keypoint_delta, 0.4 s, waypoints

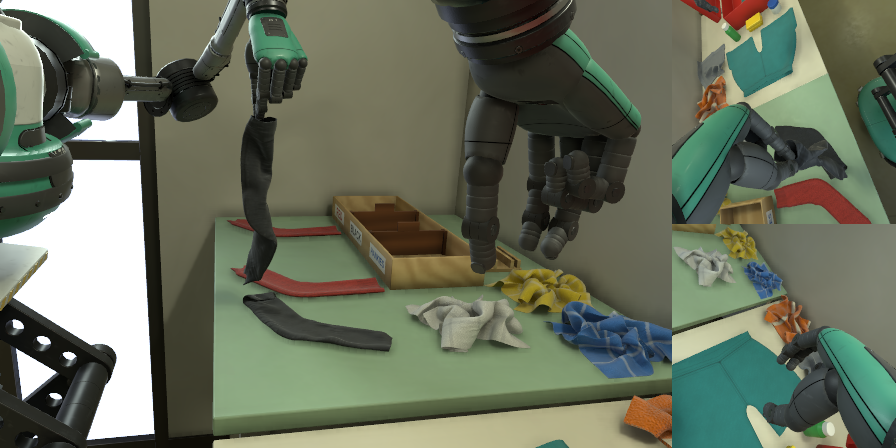R 122 99 339, -1 100 1, 78 0 63, 49, tips 15 15 125, 23 79 126, 6 79 126, -10 40 66, -22 39 59. L -109 53 816, -11 97 21, -42 -24 87, 0, tips 16 -37 125, 18 -51 125, 6 -45 63, -10 -43 56, -22 -42 51. Base. Camera 377, 1 26 97, 100 -4 0

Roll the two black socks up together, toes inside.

R500500500500501499500501499t500500500m500500500r500500500l500499499 L483502505513499512507501500t500487496i501511495m500501501r500500500l500500500 B500500500
